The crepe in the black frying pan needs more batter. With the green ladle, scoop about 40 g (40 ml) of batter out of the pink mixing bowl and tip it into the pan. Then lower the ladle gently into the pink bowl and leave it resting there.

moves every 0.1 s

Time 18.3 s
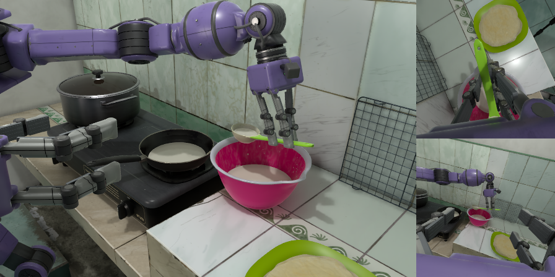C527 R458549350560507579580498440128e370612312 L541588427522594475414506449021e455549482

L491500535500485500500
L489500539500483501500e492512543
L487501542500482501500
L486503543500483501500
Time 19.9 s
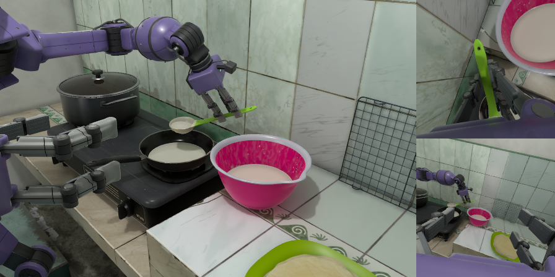C527 R458549350560507579580498440128e370612312 L515601496549585519481532407021e427558545

L493495498513495490500
L493494494513496489500
L493494493513497488500
L492496493514496488500
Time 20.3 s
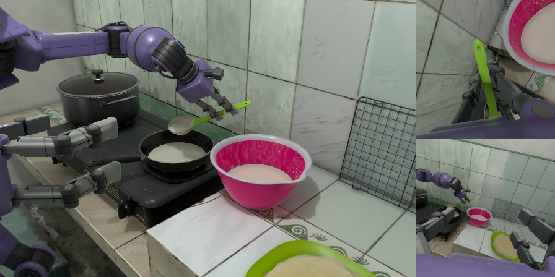C527 R458549350560507579580498440128e370612312 L511598494561569538494552415021e429560543

L492497492514496489500
L492497491513496489500e514499484
L492497491513496489500e516490482
L492497492513496489500e516489482
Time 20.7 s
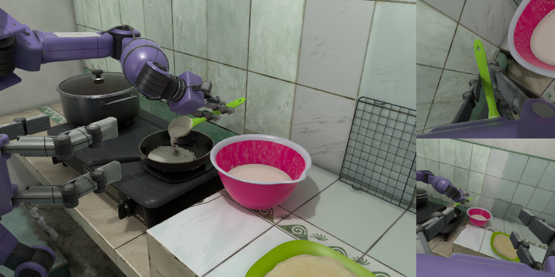C527 R458549350561507579580498439128e370611312 L508597491569548554510568427021e435560536

L493499493511497491500e514492483
L495500494508498493500e512494483
L496500493507498494500e514480481
L495501493507497494500e519461470
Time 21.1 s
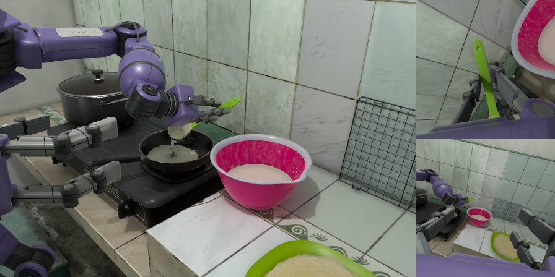C527 R458549351561507579580498439128e370612312 L505597488572530562522575438021e441554528

L494501493508497494500e521449458
Re499499500 L494500495509497494500e519448449
Re499500499 L493502495509497493500e518455437
L492503493511496491500e516465422
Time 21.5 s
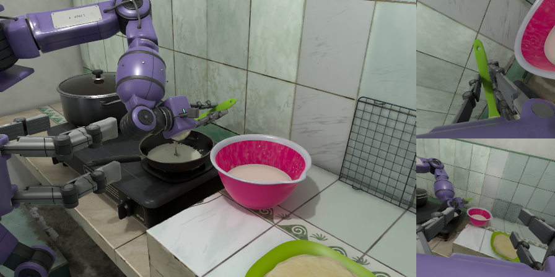C527 R458549350561507579580498439128e369611312 L503597485573515567532579448021e450533505

L492501492512495490500e511477421
L493501493510495492500e505490432
L494503495507497494500e502501452
L497502496504498497500e501503475
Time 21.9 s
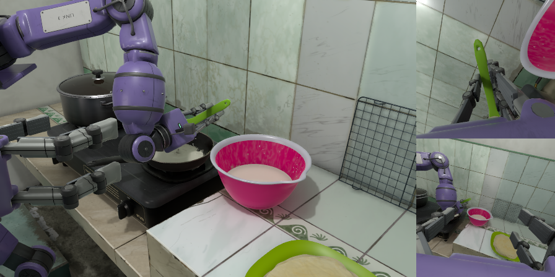C527 R458550350561507579580498439128e369611312 L500597482570493571546580463021e453527476

L498503499502499499500e500502487
L499502500e500501495
hold
hold
